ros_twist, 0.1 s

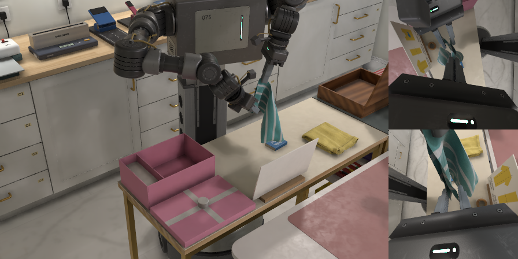R 434 9 242, -32 64 -70, 90 44 0, 23. L 419 54 342, -4 -25 -97, -99 14 0, 2. Base. Camera 1737 -578 1053, -81 23 -54, 28 96 -1

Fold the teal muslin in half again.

right_twist: {linear: {x: 0.000, y: 0.000, z: 0.000}, angular: {x: 0.00, y: 0.00, z: 0.00}}
right_gripper: {position: 0.020}
left_twist: {linear: {x: -0.001, y: 0.000, z: 0.000}, angular: {x: 0.00, y: 0.00, z: 0.26}}
left_gripper: {position: 0.005}
cmd_vel: {linear: {x: 0.000, y: 0.000}, angular: {z: 0.00}}
